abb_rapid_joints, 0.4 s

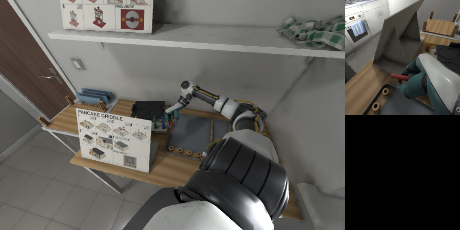R joints 0 66 88 116 -80 -31, 341 -400 1003, -36 48 -80, 79 61 1, 0, tips 15 35 124, 16 54 126, 7 45 63, -10 43 56, -22 42 51. Torso joints 452. Base. Head -49 46. Camera 36 -71 1556, 46 -52 -72, -75 -66 -1
MoveAbsJ [0.4,66.4,88.5,116.1,-80.4,-30.9], vmax, fine, tool0;
g_MoveTo 0.0;
Set_thumb [15.1,34.7,123.9];
Set_index [16.3,54.0,125.6];
Set_middle [6.6,44.6,62.8];
Set_ring [-10.0,43.5,55.8];
Set_little [-22.0,42.1,51.0];
Set_torso [451.8];
Set_base [0.0,0.0,0.0];
Set_head [-48.7,45.9];

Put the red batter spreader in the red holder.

MoveAbsJ [-0.8,67.5,89.4,117.1,-79.3,-31.2], vmax, fine, tool0;
Set_thumb [17.1,47.7,119.9];
Set_index [18.2,41.5,120.6];
Set_middle [6.6,44.6,62.6];
Set_ring [-10.1,43.7,55.6];
Set_little [-21.5,41.7,51.0];
Set_base [59.8,9.9,11.8];
Set_head [-48.6,45.9];
